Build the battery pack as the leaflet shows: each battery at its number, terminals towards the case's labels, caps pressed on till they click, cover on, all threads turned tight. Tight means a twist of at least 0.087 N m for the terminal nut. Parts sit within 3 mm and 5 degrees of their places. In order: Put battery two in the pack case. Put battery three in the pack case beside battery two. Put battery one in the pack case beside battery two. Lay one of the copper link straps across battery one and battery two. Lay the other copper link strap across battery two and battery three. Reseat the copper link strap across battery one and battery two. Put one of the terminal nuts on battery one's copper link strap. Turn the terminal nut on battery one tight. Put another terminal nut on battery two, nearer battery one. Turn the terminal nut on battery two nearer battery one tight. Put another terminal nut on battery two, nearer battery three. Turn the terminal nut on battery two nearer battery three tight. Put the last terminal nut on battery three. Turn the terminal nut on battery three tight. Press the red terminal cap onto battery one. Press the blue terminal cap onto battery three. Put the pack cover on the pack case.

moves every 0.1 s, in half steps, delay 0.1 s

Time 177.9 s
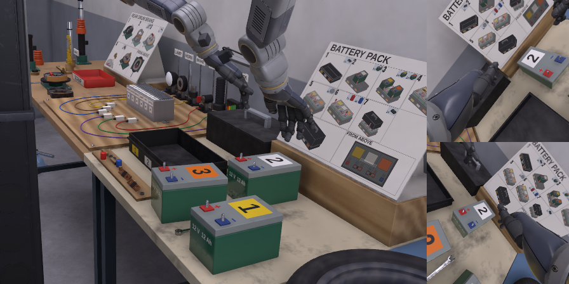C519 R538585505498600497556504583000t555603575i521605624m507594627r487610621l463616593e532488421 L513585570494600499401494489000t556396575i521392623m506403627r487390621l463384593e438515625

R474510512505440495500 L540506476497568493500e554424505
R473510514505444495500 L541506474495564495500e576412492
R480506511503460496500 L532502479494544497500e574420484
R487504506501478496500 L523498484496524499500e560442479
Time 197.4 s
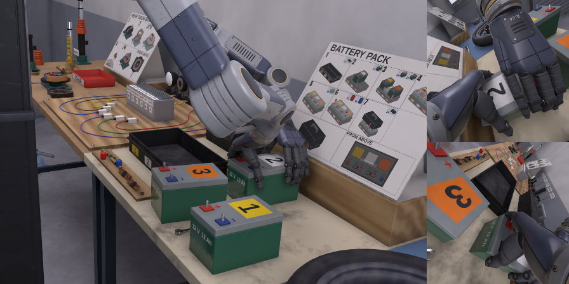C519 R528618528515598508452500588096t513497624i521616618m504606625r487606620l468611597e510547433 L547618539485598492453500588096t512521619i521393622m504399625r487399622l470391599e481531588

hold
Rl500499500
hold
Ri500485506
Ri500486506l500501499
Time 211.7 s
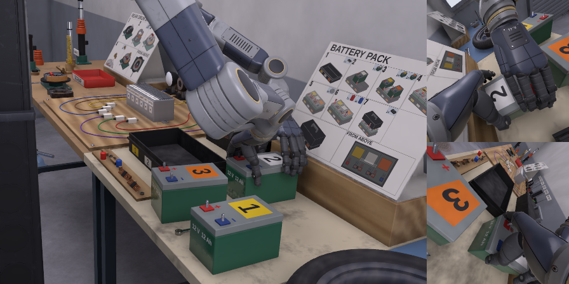C519 R528616529515598511451497587096t515500624i522615618m504608625r487608620l471607600e509548432 L544612541485599492455500589096t514505622i523380618m505379622r486380615l468388597e479527594

Lt500503501m499505502r501503502
Lt500503500
Lt500505499r500501501
Lt500505499
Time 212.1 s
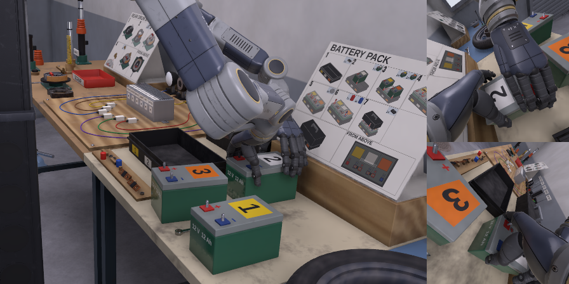C519 R528616529515598511451497587096t515500624i522615618m504608625r487608620l471607600e509548432 L544613541485598492455500589096t514510623i523382618m504382624r487383618l468388597e479527594

hold
Lt499503499
Rt496511501i501504498m500510499r499508497l497505496
Rt492485496i501509494m500514496r498515494 Lt500501500
Rt492488497i502512493m500517494r498516493
Rt494488497i502510493m500512495r499511495l498505496
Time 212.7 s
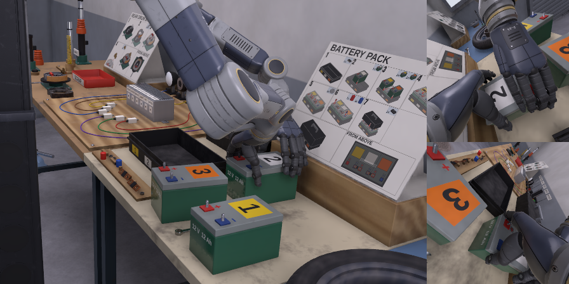C519 R528616529515598511452498588096t513499624i522620616m504615624r486614618l469609599e509547432 L544613541485598492455500589096t513514622i523382618m504382624r486383618l468388597e479527594

R496512499t498487495i500499502m500501500r501499501
Rt500494498i499494505m500495503r501494504l498505496
Rt501499500i499494505r501493504
Rt502504502i499494504m500496502
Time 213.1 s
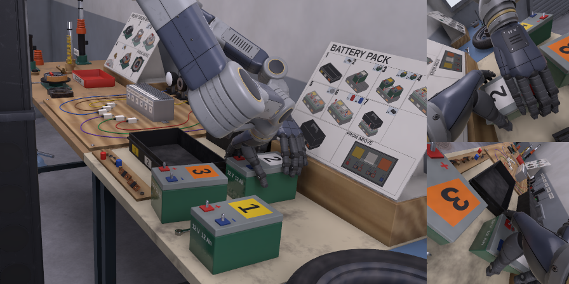C519 R528617529516598509453500588096t507482619i523625614m504622621r486621616l468612597e509548433 L544613541485598492455500589096t514514622i523382618m504382624r486383618l468387596e479527594

Rt501503502i499494504
Ri500494504
Ri500493504
R501502496t499502501i501492505
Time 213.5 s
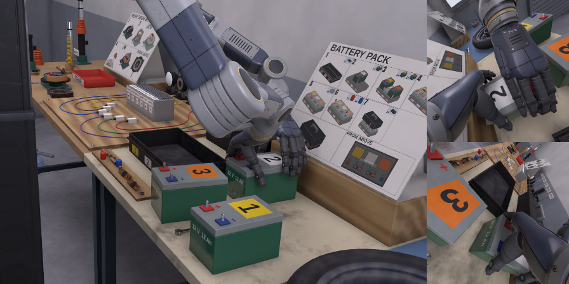C519 R527617529515598509453500588096t508484621i522622616m504619623r486617617l467614596e509547433 L544613541485598492455500589096t514514622i523382618m504382624r486383618l468387596e479527594

Rt498503500i501490505
Rt498503501 Lt500499500i501493496m500497499r500497499
Ri501491505 Li502490493
Li502491494r500498499
Li502493494
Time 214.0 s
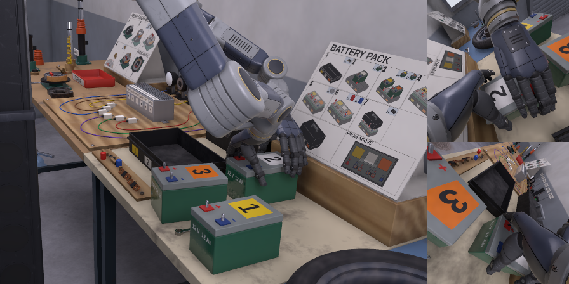C519 R527617530515598509453500588096t506485621i523620617m504619623r486617617l467614596e509547433 L544613541485598492455500589096t514513622i524375614m504379623r486380617l467387596e479527594

Ri500491505 Li502490492
Ri499488506 Li501490491
Ri498487506 Li501490491
Ri498488505 Li501494493
